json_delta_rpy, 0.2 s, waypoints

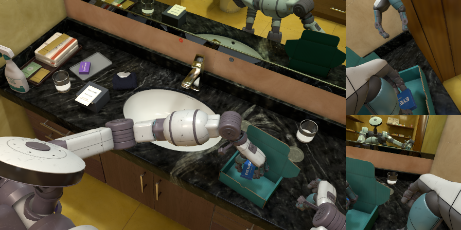R 874 -427 1009, 9 42 -90, 98 13 16, 67, tips 21 14 153, 30 101 155, 6 102 154. L 839 -192 922, -1 2 -100, -48 88 2, 44, tips 22 -26 153, 30 -89 154, 6 -90 154. Base. Camera 50 -611 2242, 43 49 -76, 76 -65 2

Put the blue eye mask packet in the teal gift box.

{"right": {"position": {"x": -0.3, "y": 1.1, "z": 0.5}, "rotation": {"roll": 0.3, "pitch": 0.2, "yaw": -0.2}, "thumb": {"thumb_x": 0.0, "thumb_y": -0.4, "thumb_z": -0.4}, "index": {"index_x": 0.0, "index_y": -0.1, "index_z": 0.1}}, "left": {"position": {"x": 2.5, "y": -2.4, "z": -2.6}, "rotation": {"roll": -0.4, "pitch": -0.4, "yaw": -0.3}, "grip": 0.25, "thumb": {"thumb_x": 0.6, "thumb_y": -8.4, "thumb_z": -1.4}, "index": {"index_x": 0.0, "index_y": 5.8, "index_z": -1.0}, "middle": {"middle_x": 0.1, "middle_y": 3.7, "middle_z": -1.0}}, "base": {"forward": -0.1, "left": 0.5, "turn_left": 0.0}}
